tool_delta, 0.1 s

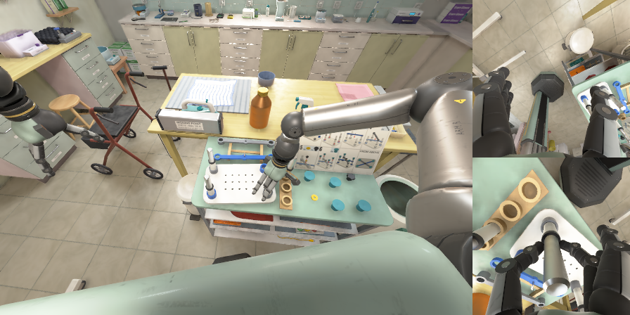R 149 629 330, -5 100 -4, -69 -6 -72, 22, tips 0 -20 144, 23 79 145, 0 20 147, -23 84 143. L -497 397 312, 0 100 -1, 64 1 77, 126, tips 0 76 145, 23 -74 147, 0 -74 147, -23 -74 147. Base. Camera 762, 0 80 59, 100 0 0

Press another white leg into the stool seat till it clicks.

R499502473500500500503t500497500i500504498m500502499r500504498 L500500500 B500500500
